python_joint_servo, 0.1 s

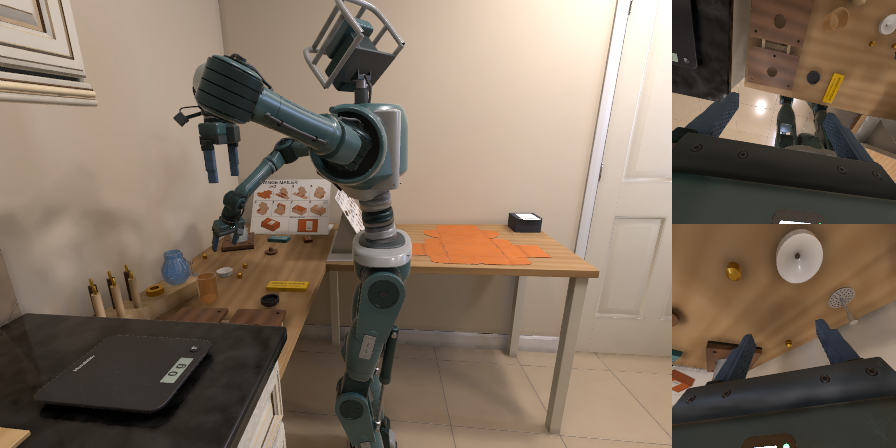R joints 83 22 -119 78 -122 62 -74, 575 -171 107, 40 -24 -88, 52 85 0, 79. L joints 124 57 -100 121 116 -97 64, 353 220 431, 0 0 -100, 0 -100 0, 110. Torso joints 497. Base. Camera -28 1017 536, 13 -95 -28, -99 -13 -3
right.servo_j([1.455, 0.377, -2.071, 1.368, -2.127, 1.087, -1.292])
right.gripper.move(0.079)
left.servo_j([2.169, 0.994, -1.742, 2.103, 2.018, -1.695, 1.111])
left.gripper.move(0.110)
torso.move(0.497)
base.move(0.000, 0.000, 0.000)

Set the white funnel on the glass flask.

right.servo_j([1.394, 0.270, -2.067, 1.302, -2.152, 1.103, -1.229])
